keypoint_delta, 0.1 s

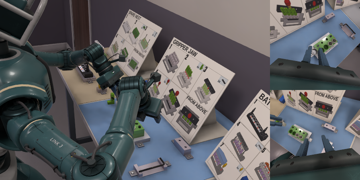R 63 535 838, 29 78 55, 89 -1 -45, 45. L -27 581 1044, 57 78 -26, -41 0 -91, 22. Base. Camera 692, 1 46 89, 100 -3 0

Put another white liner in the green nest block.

R500500500500500500500500500 L508505460501498504487498463
